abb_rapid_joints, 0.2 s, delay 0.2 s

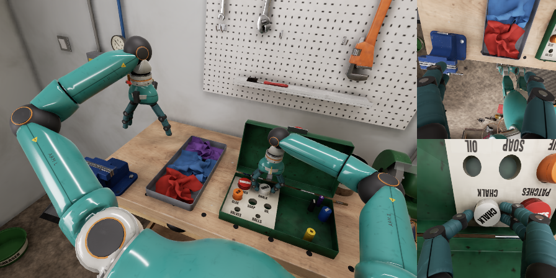R joints 107 42 -74 83 93 -90 -27, 542 -60 43, 0 0 -100, -1 100 0, 44, tips 0 -31 145, 12 30 146, -12 30 146. L joints 135 93 -80 97 -63 114 -51, 416 357 297, 0 0 -100, 0 -100 0, 126, tips 0 75 145, 12 -74 147, -12 -74 147. Torso joints 428. Base. Camera -119 7 665, 81 22 -55, 29 -96 5
T_ROB_R: MoveAbsJ [107.2,42.4,-73.9,82.8,93.3,-90.3,-27.0], vmax, fine, tool0;
T_ROB_R: g_MoveTo 43.9;
T_ROB_R: Set_thumb [0.0,-31.0,145.1];
T_ROB_R: Set_index [11.5,29.8,146.2];
T_ROB_R: Set_middle [-11.5,30.1,146.4];
T_ROB_L: MoveAbsJ [134.9,93.4,-79.6,97.1,-62.8,114.3,-51.4], vmax, fine, tool0;
T_ROB_L: g_MoveTo 126.1;
T_ROB_L: Set_thumb [0.0,75.1,145.4];
T_ROB_L: Set_index [11.5,-74.1,146.5];
T_ROB_L: Set_middle [-11.5,-74.1,146.5];
Set_torso [428.0];
Set_base [0.0,0.0,0.0];

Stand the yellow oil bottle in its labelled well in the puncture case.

T_ROB_R: MoveAbsJ [107.6,42.5,-73.7,82.8,93.6,-90.7,-27.0], vmax, fine, tool0;
T_ROB_R: g_MoveTo 46.2;
T_ROB_R: Set_thumb [0.0,-32.3,145.4];
T_ROB_R: Set_index [11.5,30.2,146.4];
T_ROB_R: Set_middle [-11.5,30.6,146.6];
Set_base [-0.1,-0.2,0.0];
